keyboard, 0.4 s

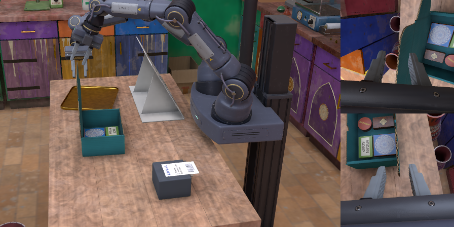R -363 705 1813, 10 79 -61, -99 0 -16, 36. L -341 596 1694, -41 91 -7, 90 42 15, 36. Base. Camera 923, 1 44 90, 100 -2 0

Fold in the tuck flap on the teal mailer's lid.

R> d3 f23 s18 x36 L> a4 f27 s1
